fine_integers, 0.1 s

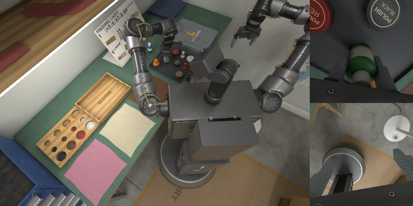R 516 -291 197, 0 0 -100, 10 -100 0, 110. L 574 167 44, 0 0 -100, -98 21 0, 41. Base. Camera -256 241 958, 45 2 -89, -3 -100 -4
51633,-29070,19740,31371,1503,-47,11000,57352,16680,4410,-19702,24454,10,4137,0,0,0

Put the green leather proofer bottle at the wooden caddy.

51630,-29070,19728,31372,1501,-56,11000,57351,16658,5138,-19694,24437,22,3555,-5,-7,0
